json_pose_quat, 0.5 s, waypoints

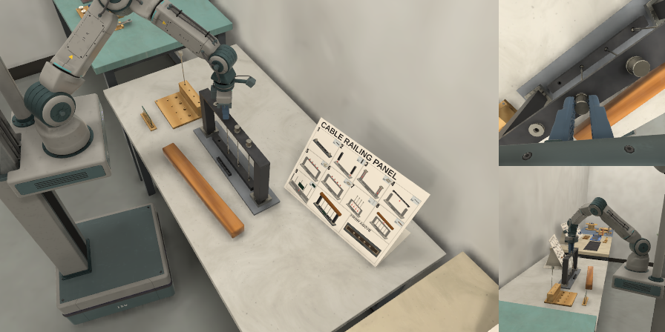R 591 -65 241, 0 0 -100, -31 -95 0, 16. Base. Camera 350 -1079 1220, 19 60 -77, 95 -31 0
{"arm": {"position": [0.591, -0.065, 0.241], "rotation": [0.000, -0.987, 0.158, 0.002], "gripper": 0.016}, "base": [0.000, 0.000, 0.000]}

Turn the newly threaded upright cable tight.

{"arm": {"position": [0.590, -0.065, 0.241], "rotation": [0.000, -0.998, -0.058, 0.002], "gripper": 0.028}}
